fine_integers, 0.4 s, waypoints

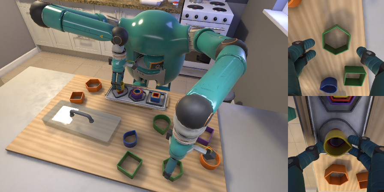R 334 -104 931, 0 -7 -100, 100 5 0, 42, tips 0 -30 145, 12 29 147, -12 30 147. L 662 193 943, -1 0 -100, 95 -33 -1, 77, tips 0 47 145, 12 -46 147, -12 -46 147. Base. Camera 906 136 1424, -72 -14 -68, -23 97 4
33366,-10368,93089,21328,22423,-733,4232,0,-2994,14534,1151,2919,14685,-1152,2978,14685,66210,19307,94276,-25530,-18210,154,7673,0,4749,14531,1151,-4628,14680,-1152,-4640,14680,0,0,0

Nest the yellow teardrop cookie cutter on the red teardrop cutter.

33390,-10306,90861,21337,22411,-732,3965,0,-2894,14534,1152,2819,14685,-1151,2761,14646,66200,19403,92712,-25529,-18210,158,7250,0,4437,14530,1152,-4423,14680,-1151,-4435,14680,16,25,0
